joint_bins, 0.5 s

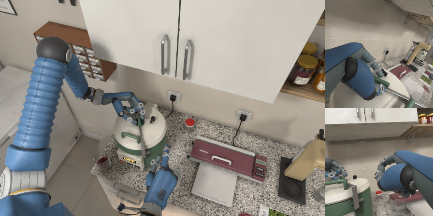R joints 98 -6 47 114 -21 74 -6, 504 323 263, 21 82 -53, 82 15 56, 0, tips 56 124 152, 50 176 193, 9 65 103, -18 60 95. L joints 143 38 -50 110 90 -72 -101, 511 596 299, 31 -71 -63, -94 -32 -11, 8, tips 26 -50 197, 38 -99 199, 3 -70 118, -19 -65 105. Torso joints 453. Camera 322 -165 1317, 26 58 -77, 91 -41 0

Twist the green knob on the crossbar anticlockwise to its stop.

128 128 128 127 128 127 128 0 128 128 128 128 128 128 128 128 128 128 128 128 144 121 129 186 219 142 84 0 131 111 122 128 144 121 131 129 126 128 129 126 127
